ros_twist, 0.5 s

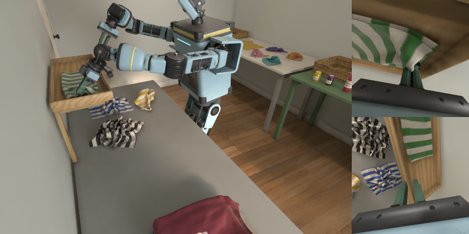R 559 -169 1275, 57 0 -82, 82 1 57, 16. L 733 179 1179, 66 -5 -75, 3 100 -4, 3. Base. Camera 715 1145 1611, -36 -75 -56, -90 44 0

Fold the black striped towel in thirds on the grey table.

right_twist: {linear: {x: 0.000, y: 0.000, z: 0.000}, angular: {x: 0.00, y: 0.00, z: 0.00}}
right_gripper: {position: 0.016}
left_twist: {linear: {x: 0.000, y: 0.000, z: -0.005}, angular: {x: 0.00, y: 0.00, z: 0.00}}
left_gripper: {position: 0.020}
cmd_vel: {linear: {x: 0.000, y: 0.000}, angular: {z: 0.000}}
